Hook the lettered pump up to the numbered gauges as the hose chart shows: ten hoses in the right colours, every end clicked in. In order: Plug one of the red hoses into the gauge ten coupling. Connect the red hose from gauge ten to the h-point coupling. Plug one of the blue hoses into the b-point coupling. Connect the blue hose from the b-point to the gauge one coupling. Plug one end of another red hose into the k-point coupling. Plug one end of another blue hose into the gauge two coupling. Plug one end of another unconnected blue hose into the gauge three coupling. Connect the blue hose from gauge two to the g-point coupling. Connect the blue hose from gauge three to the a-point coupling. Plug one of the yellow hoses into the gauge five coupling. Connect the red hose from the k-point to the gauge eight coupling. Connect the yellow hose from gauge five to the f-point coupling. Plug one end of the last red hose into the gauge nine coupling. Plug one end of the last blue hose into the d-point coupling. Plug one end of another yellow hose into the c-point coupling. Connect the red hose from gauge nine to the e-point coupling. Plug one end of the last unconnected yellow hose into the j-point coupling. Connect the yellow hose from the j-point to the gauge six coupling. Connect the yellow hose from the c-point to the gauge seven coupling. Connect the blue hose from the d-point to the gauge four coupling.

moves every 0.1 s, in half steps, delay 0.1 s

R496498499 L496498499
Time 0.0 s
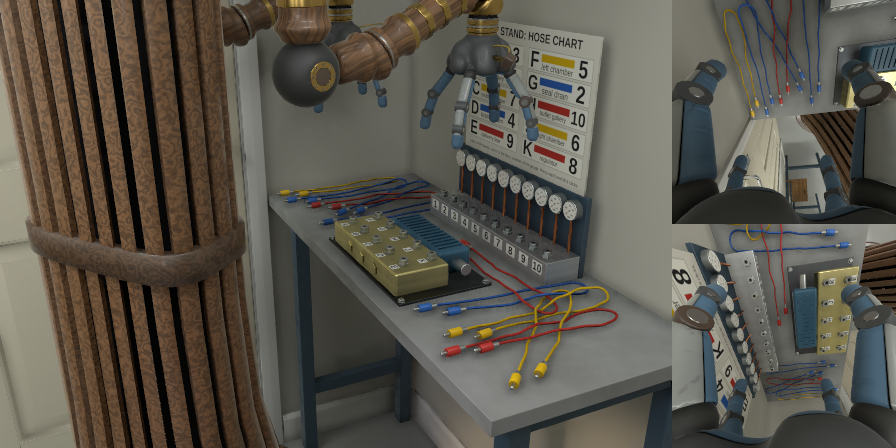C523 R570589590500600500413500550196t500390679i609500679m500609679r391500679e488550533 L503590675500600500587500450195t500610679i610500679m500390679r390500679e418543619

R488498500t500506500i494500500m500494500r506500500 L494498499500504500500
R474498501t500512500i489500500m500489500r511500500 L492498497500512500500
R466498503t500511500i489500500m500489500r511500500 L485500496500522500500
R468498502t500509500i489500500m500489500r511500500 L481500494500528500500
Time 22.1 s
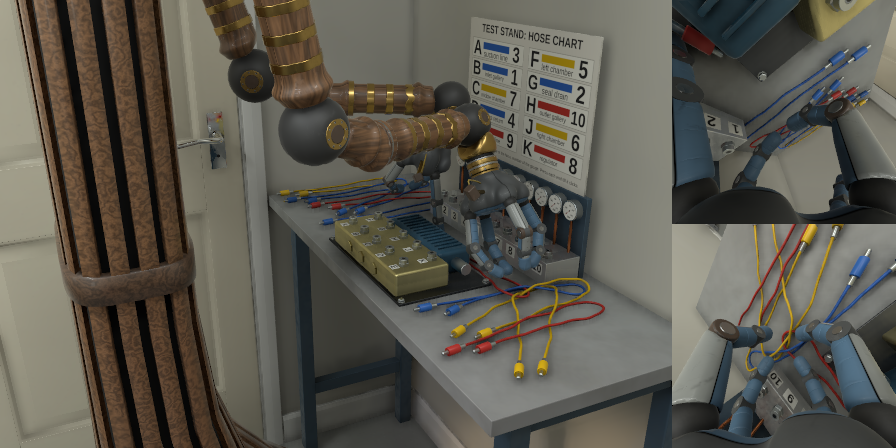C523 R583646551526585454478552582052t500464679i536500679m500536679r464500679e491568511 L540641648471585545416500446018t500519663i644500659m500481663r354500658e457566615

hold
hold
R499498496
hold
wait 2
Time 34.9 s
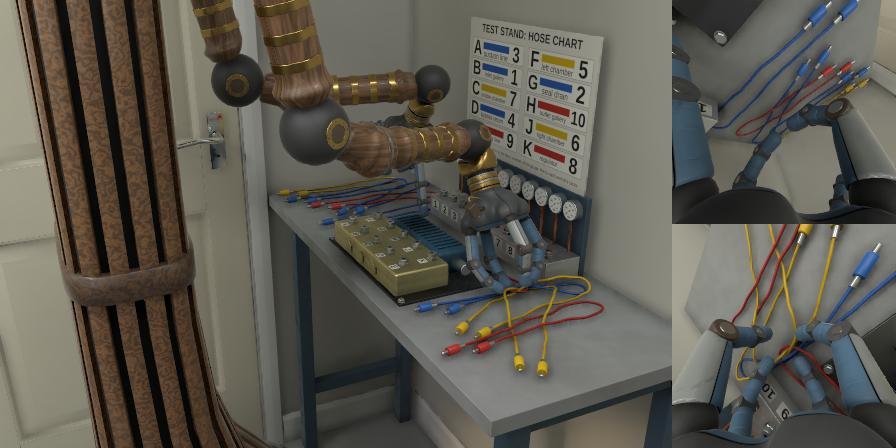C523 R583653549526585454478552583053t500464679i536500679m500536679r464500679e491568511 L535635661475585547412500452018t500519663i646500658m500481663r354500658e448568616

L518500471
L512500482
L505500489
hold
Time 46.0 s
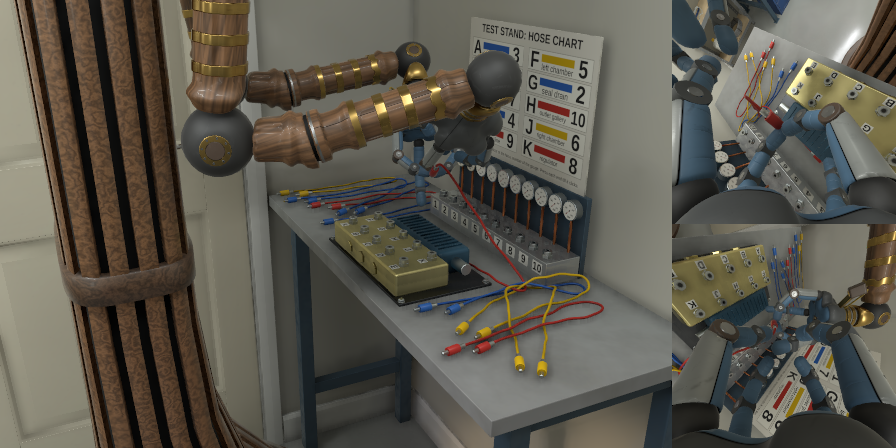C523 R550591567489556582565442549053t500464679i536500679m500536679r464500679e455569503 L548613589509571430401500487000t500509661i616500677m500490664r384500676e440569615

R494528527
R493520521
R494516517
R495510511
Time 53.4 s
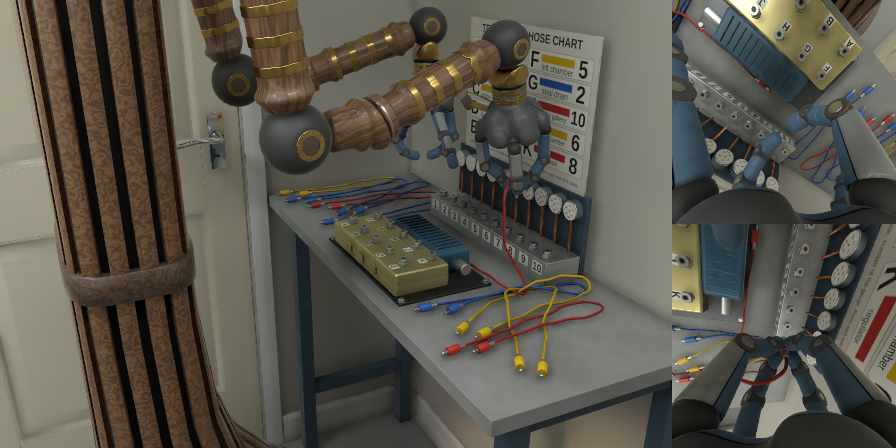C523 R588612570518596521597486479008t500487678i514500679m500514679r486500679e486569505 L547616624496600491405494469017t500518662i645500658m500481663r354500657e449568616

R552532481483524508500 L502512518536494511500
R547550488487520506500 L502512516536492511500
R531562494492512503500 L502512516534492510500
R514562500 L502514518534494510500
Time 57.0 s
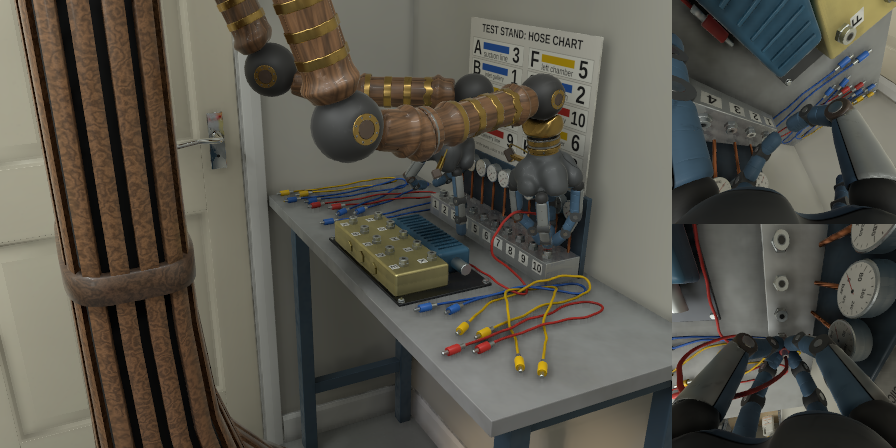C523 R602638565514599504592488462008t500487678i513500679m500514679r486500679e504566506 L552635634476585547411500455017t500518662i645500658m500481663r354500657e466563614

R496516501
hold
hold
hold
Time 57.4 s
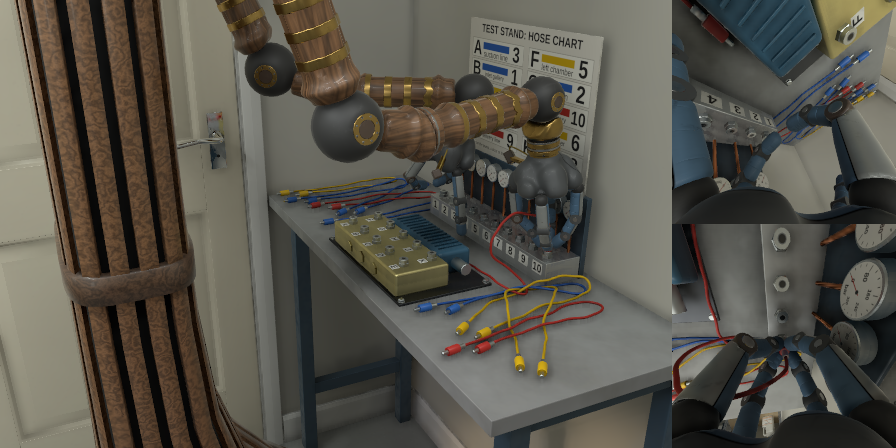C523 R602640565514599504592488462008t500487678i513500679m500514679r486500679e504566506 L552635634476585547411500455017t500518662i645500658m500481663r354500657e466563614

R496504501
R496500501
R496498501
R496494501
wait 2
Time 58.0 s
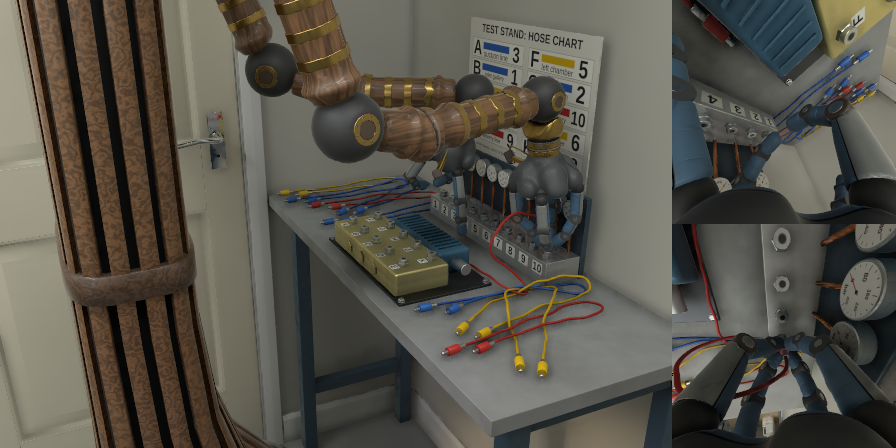C523 R602639565514599504592489462008t500487678i513500679m500514679r486500679e503566506 L553635634476585547411500455017t500518662i645500658m500481663r354500657e466563614

Rt500516491i477500485m500476485r524500485 L484508488
R496496501t500501500i499500500m500499500r501500500 L475518477
R496498501t500499500i501500500m500501500r499500500 L477522479
Rt500499499i501500499m500501499r499500499 L486522486
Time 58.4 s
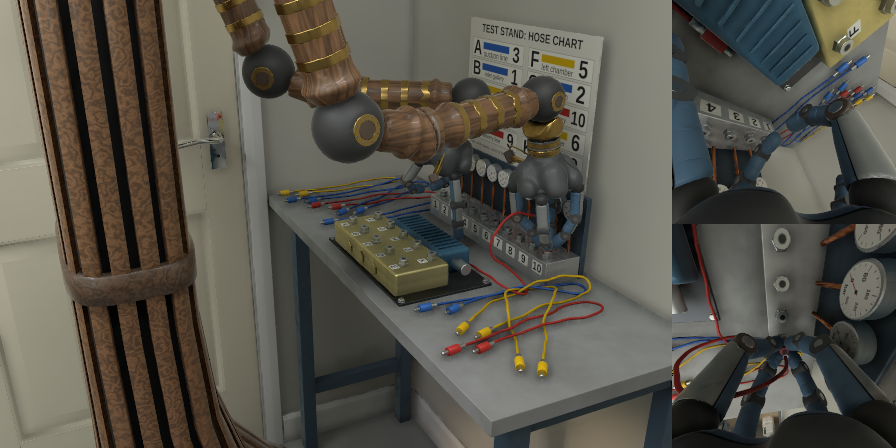C523 R602639565514599504592489462009t500486679i514500679m500515680r485500679e503566506 L550637631476585547411499455017t500518662i645500658m500481663r354500657e464564613

R498488500t500498499i501500499m500501499r499500499 L491522493
R498472500t500498499i502500499m500501499r498500499 L494518499500500500500
R494452499t500491500i508500499m500508499r491500499 L492512503
R490436497t500486500i513500500m500513499r487499500 L489506508
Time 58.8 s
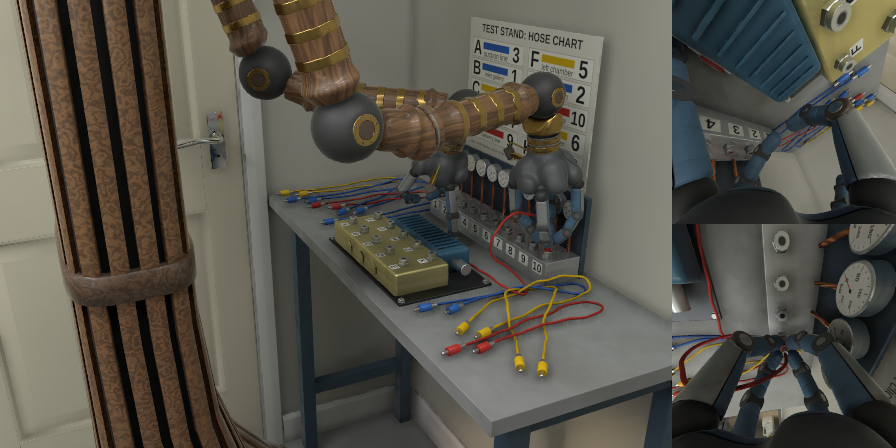C523 R602637565514599504592489462014t500483678i517500679m500517679r483501679e503566506 L548642629476585547410500455017t500518662i646500658m500481663r354500657e463564613

R483422496502496498500t500483501i517500501m500517500r483499501 L486502514
R477414493503492496500i514500501r487500501 L486498518
R470426488507484493500r492500500 L489498520
R464446487513476490500t500498500m500504500 L489500520
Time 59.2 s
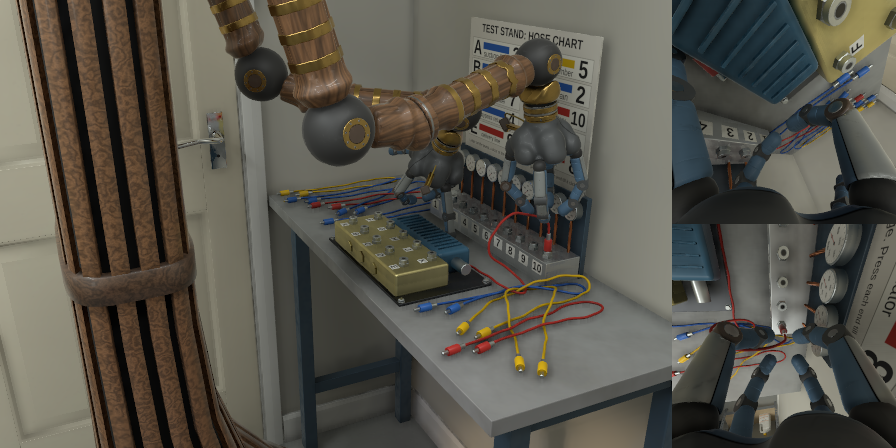C523 R599620564516598507593487464046t500466679i532500679m500532679r468500679e499567506 L546643632476585547411500455017t500518662i647500657m500481663r354500657e460565613

R462466487517472490500 L487500522
R464476487517470488500 L487498522
R466480486517470488500 L489500520i497500503
R466482486517470488500 L490500519
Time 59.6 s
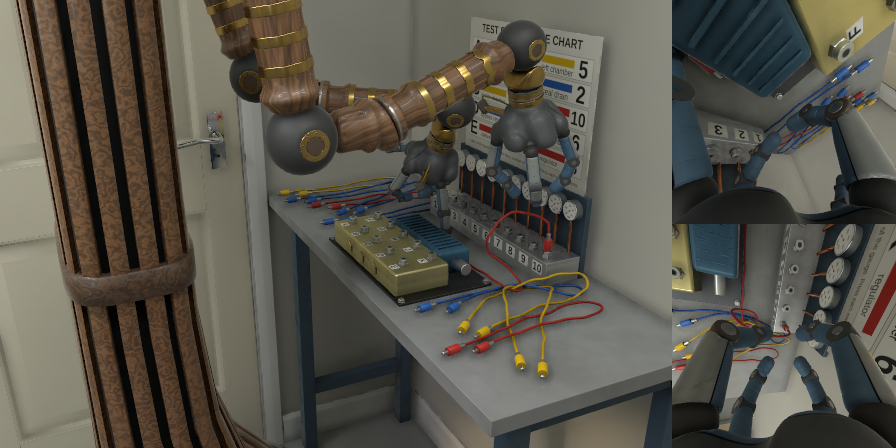C523 R592611562522595522597482482052t500465679i536500679m500536679r465500679e484570504 L544643636476585547411500455017t500518662i648500656m500481663r354500657e458566614

R466482484517472488500 L489500522
R464482487517472488500 L489500522i495501504
R466480486518472485500 L492500513
R466480486518472487500
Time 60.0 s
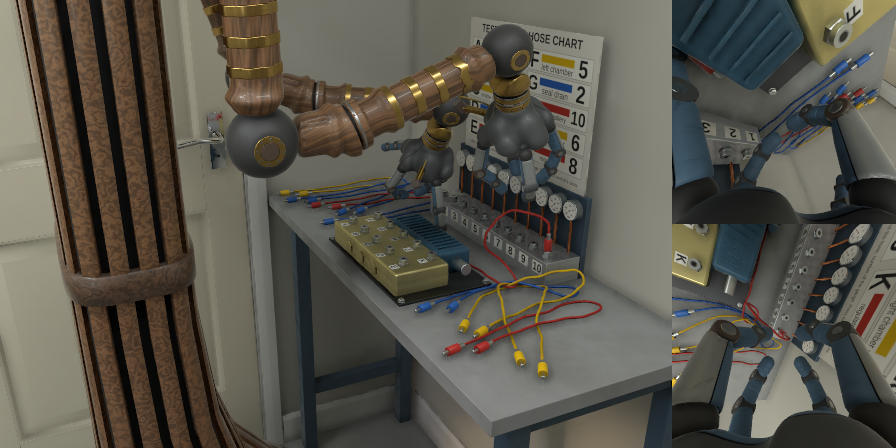C523 R584607559524589539596474501052t500465679i536500679m500536679r464500679e470570504 L542643641476585547411500455017t500518662i648500656m500481663r354500657e456566614

R466482484517470488500
R468482484517470488500 Li496501504
R468482486517472488500 Li495501504
R466482486517472488500
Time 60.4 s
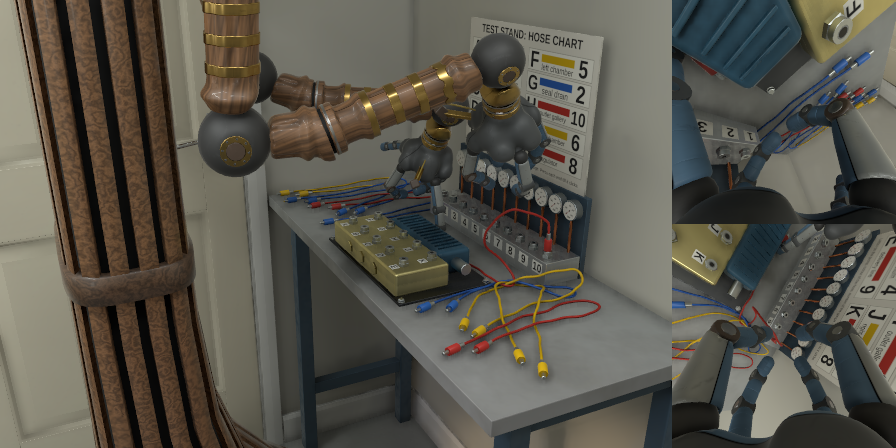C523 R577602557522580555591462518052t500465679i536500679m500536679r464500679e461570504 L542643641476585547411500455017t500518662i646500657m500481663r354500657e455566614

R466482486518470487500e489498508 Li496500503
R466482488519470489500 Li496500504
R468482488517472490500 Li495500505
R468482486517470488500 Li496500504
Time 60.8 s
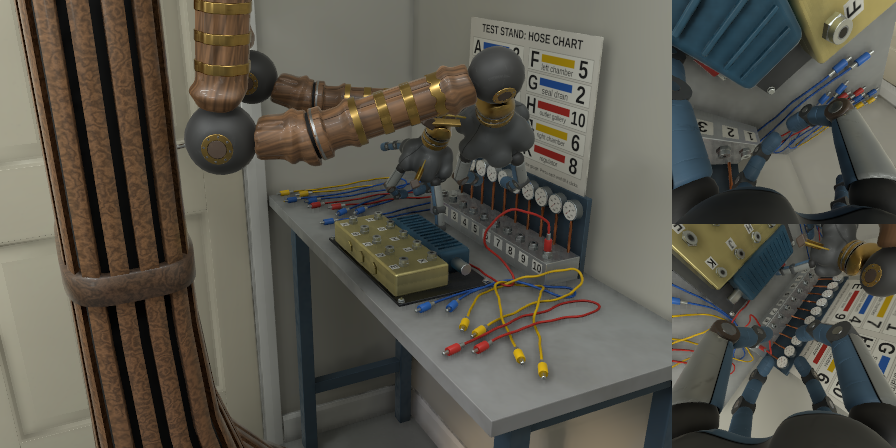C523 R570598554516570570581450532052t500465679i536500679m500536679r464500679e456569506 L542643641476585547411500455017t500518662i645500658m500481663r354500657e455566614

R468482486517470488500 Li498501502
R468482488517472490500
R470484490515474490500 Li499501501
R475486491513476492500
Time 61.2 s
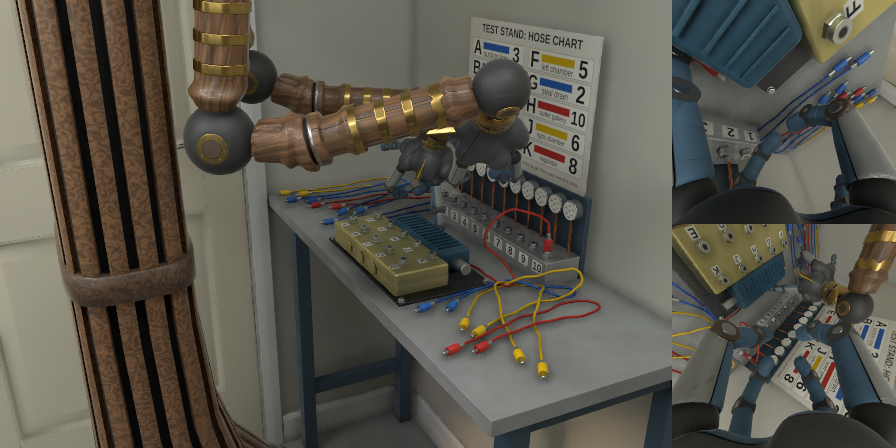C523 R563594552506559580567438541052t500465679i536500679m500536679r464500679e456569505 L542643641477585547411500455017t500518662i645500659m500481663r354500657e455566614

R481488492511482494500
R487492496507488495500 Li499500501
R492496499
hold
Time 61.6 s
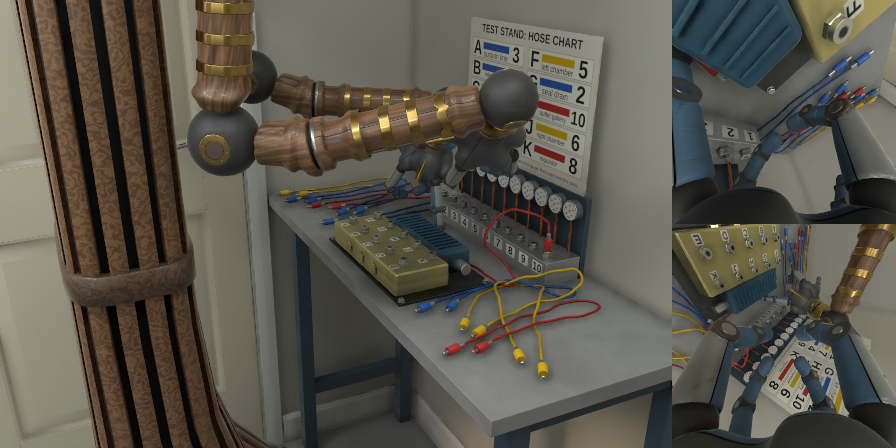C523 R559591550498553585557431544052t500465679i536500679m500536679r464500679e458569504 L542643641476585547411500455017t500518662i645500659m500481663r354500657e455566614

R496498501500498502500 Li499501500
R498498500
R498498500500500500500
L496500503
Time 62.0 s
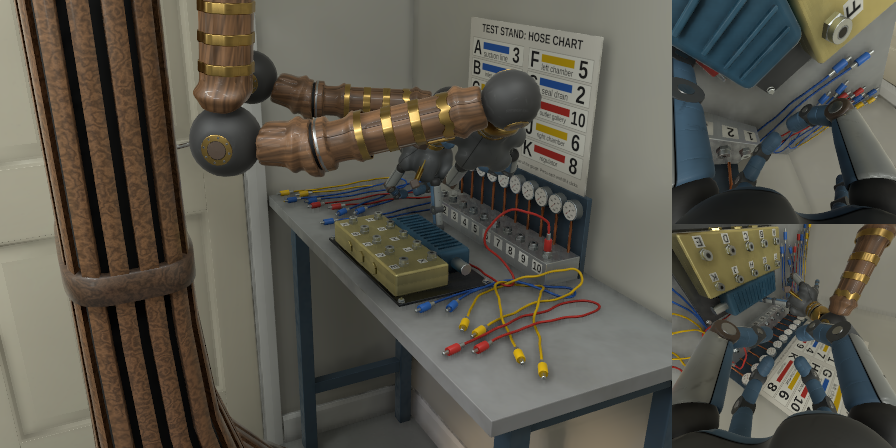C523 R558591550496552585557431545052t500465679i536500679m500536679r464500679e459569504 L542643641477585547411500455017t500518662i644500660m500481663r354500657e455566614

L493500511
L489500520
L487500522i502500497
L489500522i503500497
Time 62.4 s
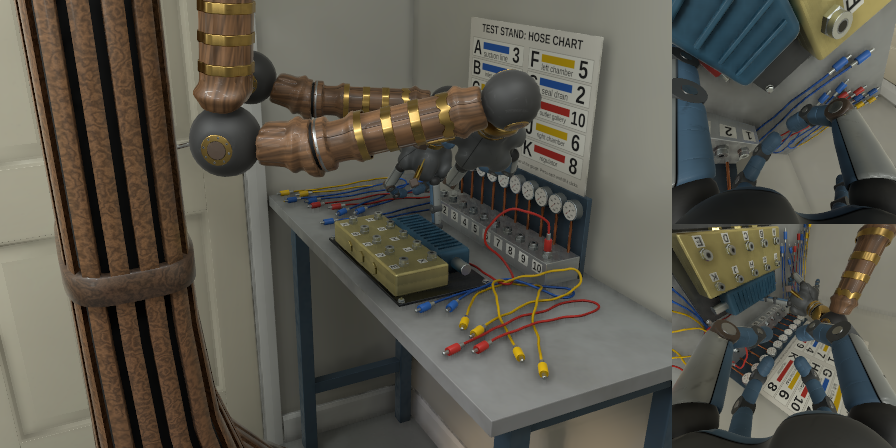C523 R558591550496552585557431545052t500465679i536500679m500536679r464500679e458569504 L541643643477585546411500455017t500518662i642500661m500481663r354500657e454566615

L489500522i503500496
L489500522i504500495
L489500522i505500494
L487500522i505501493
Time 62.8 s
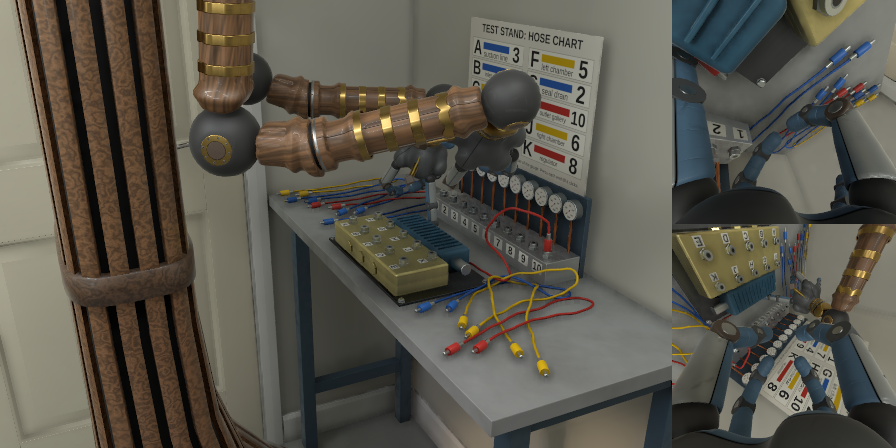C523 R558591550496552585557431545052t500465679i536500679m500536679r464500679e458569504 L540643648477586546411500455017t500518662i644500659m500481663r354500657e453567615

L487500522i506501492
L489500520i507501492
L492500513i505501493
Li506502492
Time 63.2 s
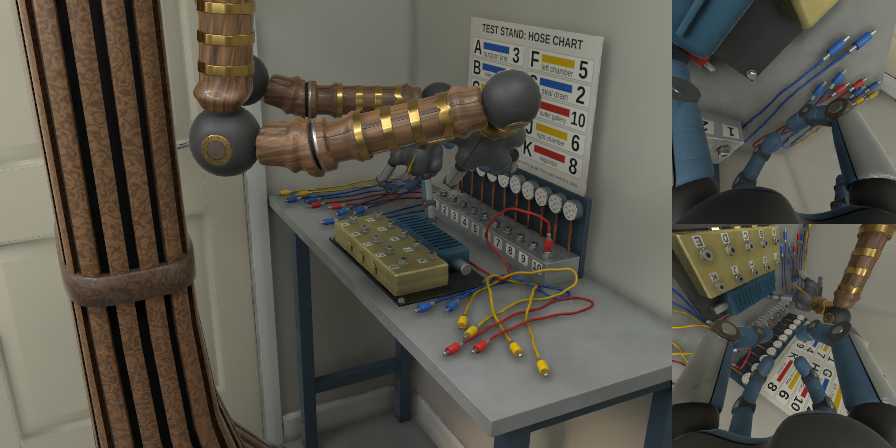C523 R558591550496552585557431545052t500465679i536500679m500536679r464500679e458569504 L538643652477586546411500455017t500518662i650499654m500481663r354500657e451567616

Li505502492
Li505502493
Li504502494
Li504501494
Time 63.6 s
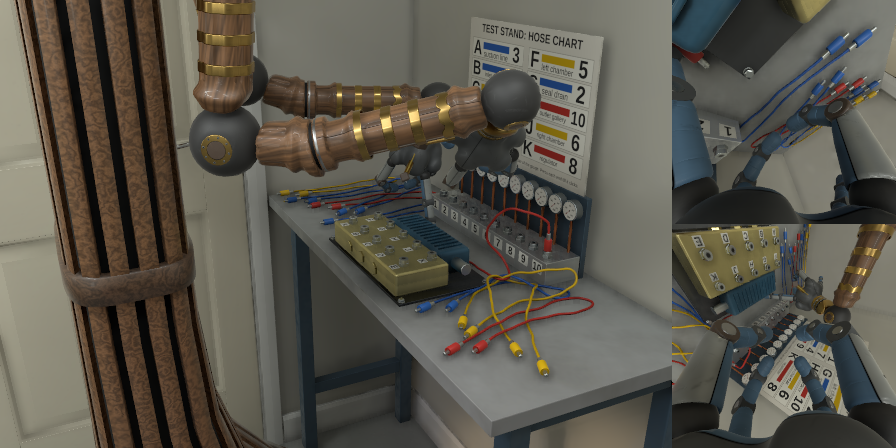C523 R558591550496552585557431545052t500465679i536500679m500536679r464500679e458569504 L537643653477585547411500455017t500518662i653500650m500481663r354500657e451567616

Li503501494
Li503501495
Li503501495
Li503501495
Li503501495
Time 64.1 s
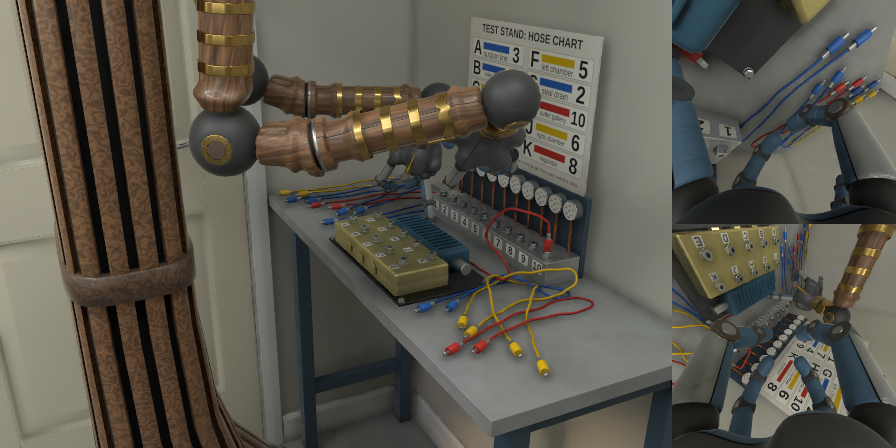C523 R558591550496552585557431545052t500465679i536500679m500536679r464500679e458569504 L537643653476585547411500455017t500518662i654500650m500481663r354500657e451567616

L496500503i502501496
L495502505i502501496
L493504507i502501496
L491504509i502501497
L491504511i501501497
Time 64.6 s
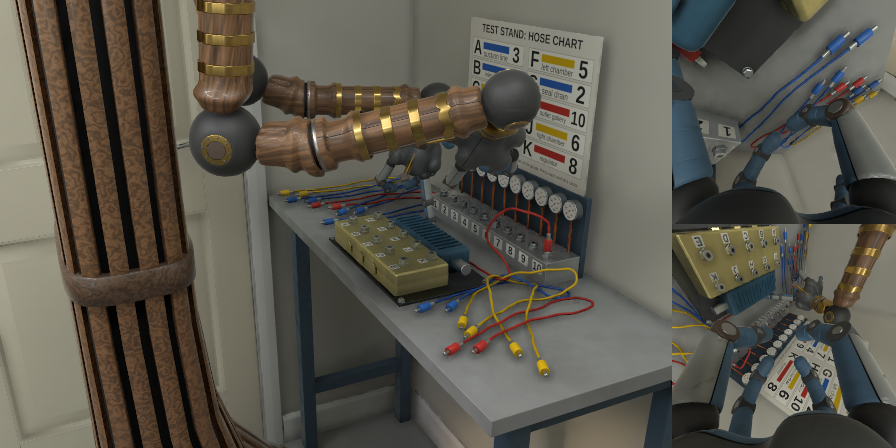C523 R558591550496552585557431545052t500465679i536500679m500536679r464500679e458569504 L537643653477585546411500455017t500518662i654500649m500481663r354500657e450567616

L492502513i500501498
L490502513i499501499
L489502512i499501500
L489502512i498502501
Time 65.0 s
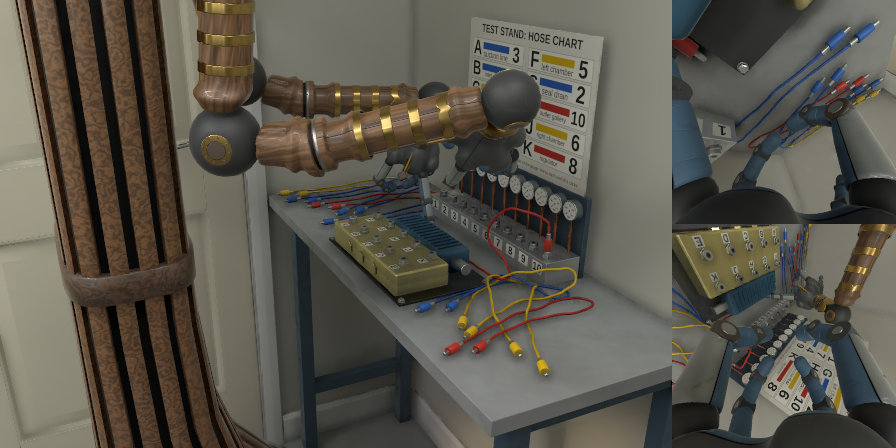C523 R558591550496552585557431545052t500465679i536500679m500536679r464500679e458569504 L536643656477586546411500455017t500518662i656500647m500481663r354500657e449568616

L489502512i498502501
L491504509i497502502
Li497502502
L492502503i497502502
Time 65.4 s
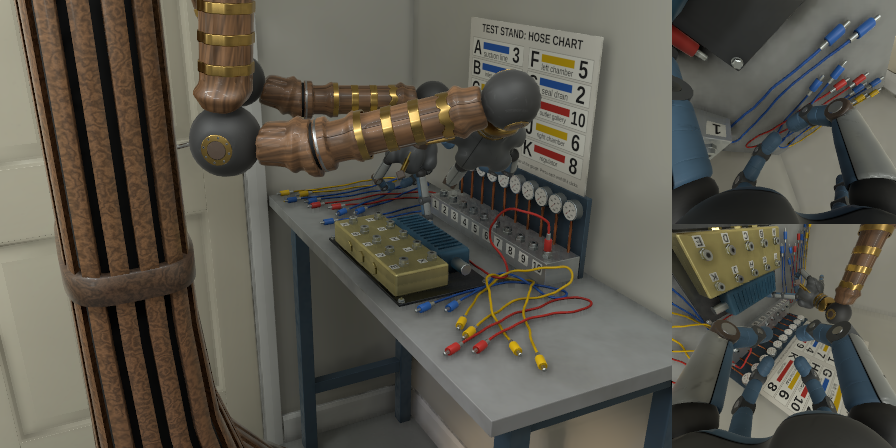C523 R558591550496552585557431545052t500465679i536500679m500536679r464500679e458569504 L536643657477586546411500454017t500518662i655500648m500481663r354500657e449568616

L492502503i496502502
Li497502502
Li497502502
Li497502502
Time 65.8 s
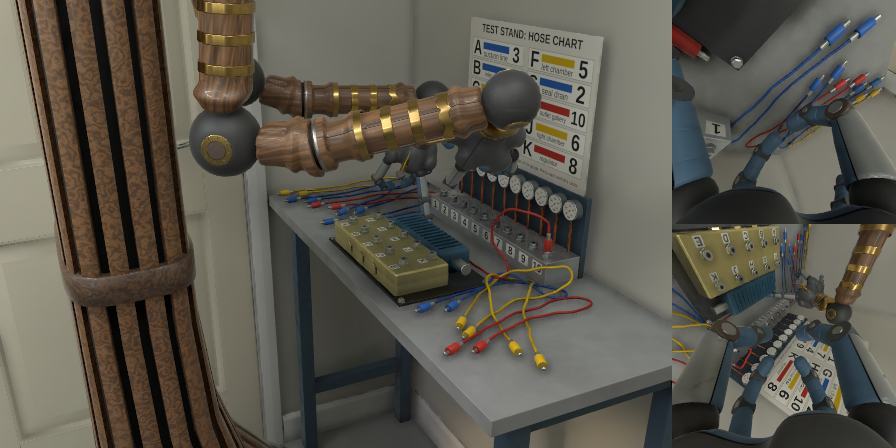C523 R558591550496552585557431545052t500465679i536500679m500536679r464500679e458569504 L536643658477586546411501454017t500518662i654500649m500481663r354500657e449568616

L494500501
L501492496i497502501
L509484491498504500500
L513478494491504495500i500501499
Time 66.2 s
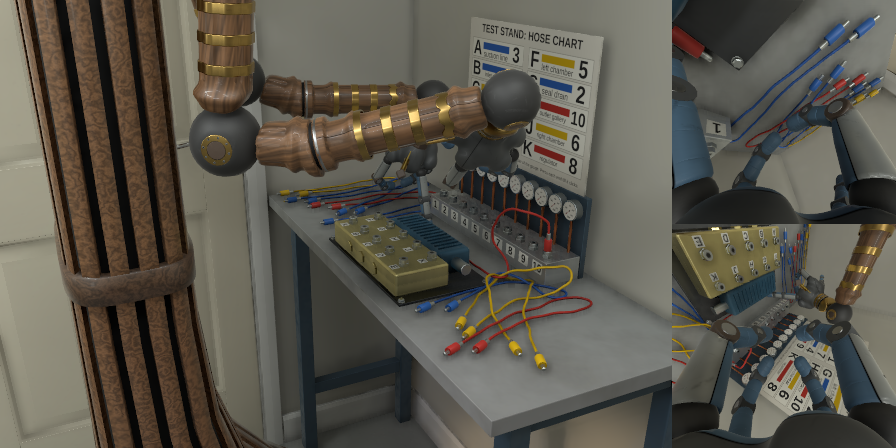C523 R558591550496552585557431545052t500465679i536500679m500536679r464500679e458569504 L536642657477586546411500454017t500518662i651500652m500481663r354500657e449568616

L514480496485502492500i502500497
L515490492478502485500i502498498
L516502486475502479500i502498498
L515510480475504477500i502499498
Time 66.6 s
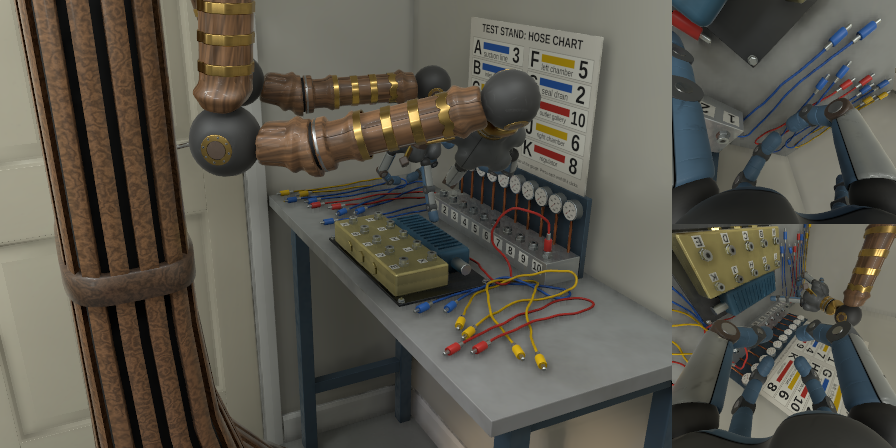C523 R558591550496552585557431545052t500465679i536500679m500536679r464500679e458569504 L540639655484592535410501456017t500518662i646501657m500481663r354500657e448568616

L515516476474504475500i502500498
L515520474474504473500i502500498
L515518478474504475500
L510516481479504479500
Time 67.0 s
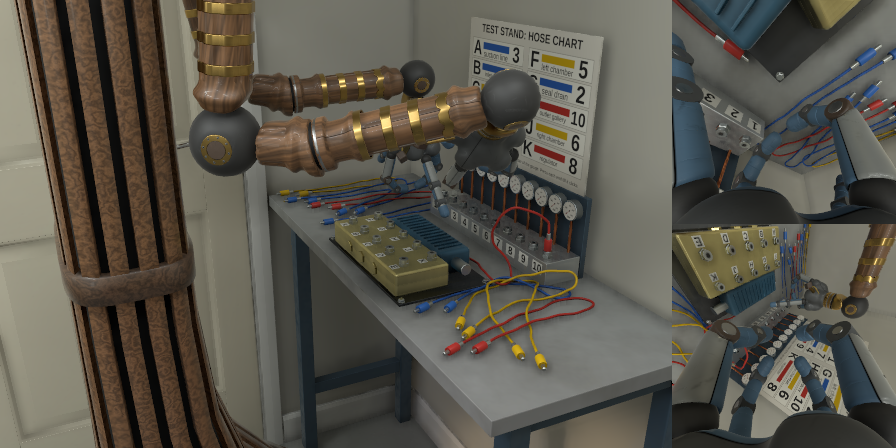C523 R558591550496552585557431545052t500465679i536500679m500536679r464500679e458569504 L544643649502599517410509457017t500518662i645500659m500481663r354500657e441569615

L508512487485504482500
L503510492490502489500
L501506496
hold
